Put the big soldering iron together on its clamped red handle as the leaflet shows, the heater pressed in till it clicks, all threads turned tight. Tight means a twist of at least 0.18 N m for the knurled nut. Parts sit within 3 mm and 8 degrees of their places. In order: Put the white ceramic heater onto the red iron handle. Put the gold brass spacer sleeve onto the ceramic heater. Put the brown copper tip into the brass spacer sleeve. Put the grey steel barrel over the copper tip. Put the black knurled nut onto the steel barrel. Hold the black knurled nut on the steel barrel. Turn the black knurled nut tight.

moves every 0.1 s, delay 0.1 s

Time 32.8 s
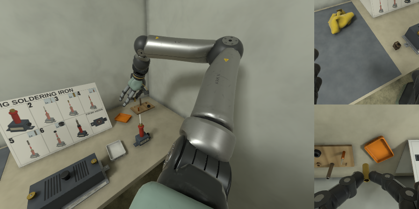C530 R469577395472593524434499425005t500487645i523584643m500510647r477578645e558510347 L358560218485567573598503517126t500576645i523426647m500426647r477426647e407554121 E433531

R514483458499482500500
R515484456499482500500
R516483453499482500500
R517487453499484499500
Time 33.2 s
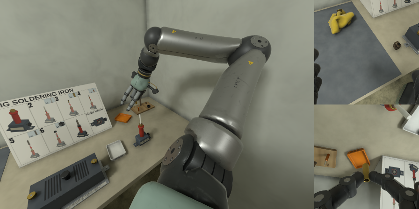C530 R475569376465593515457499410005t500487645i523584643m500510647r477578645e570512339 L358560218485567573598503517126t500576645i523426647m500426647r477426647e407554121 E433531

R516495455499487499500
R513503464499490500500
R509510479499494500500
R505511490499497500500
